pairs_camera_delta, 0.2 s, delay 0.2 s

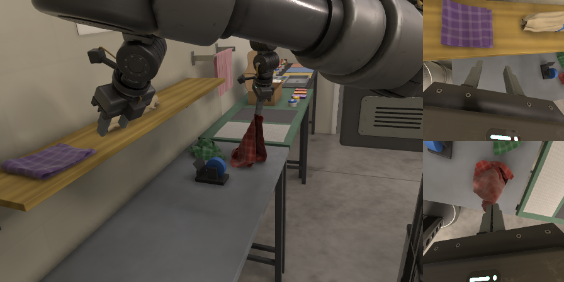R 191 -122 1276, -5 80 59, -14 -59 79, 2. L -214 -33 681, -46 56 69, 63 -34 70, 44. Base. Camera 637, -8 -92 -38

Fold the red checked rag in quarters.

R: position x=-16 y=-57 z=-29 rotation rx=+2.2 ry=-2.0 rz=-0.4 grip=-2 | L: position x=+25 y=+24 z=+24 rotation rx=+4.2 ry=+2.3 rz=+5.6 | base forward=+0 left=+0 turn_left=+0.0
